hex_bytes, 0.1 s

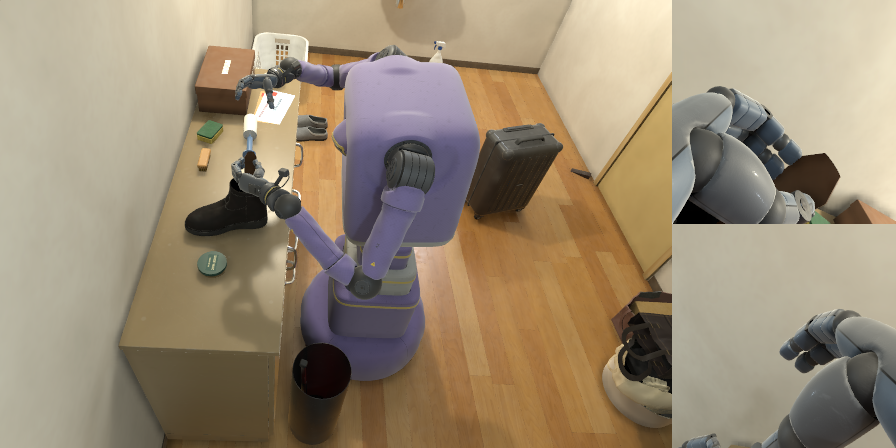R -154 828 1207, -4 31 -95, -94 -33 -7, 83, tips 17 -11 104, 26 92 107, 7 92 107. L -157 927 1030, -16 9 98, 99 0 16, 22, tips 17 -19 106, 26 -57 106, 7 -57 106. Camera 1985, 8 75 66, 99 -11 0

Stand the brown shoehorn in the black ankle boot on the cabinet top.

80080080080080080000080080080080080080080080080076B80180A80F7FE80CE93800800800800800800800800800
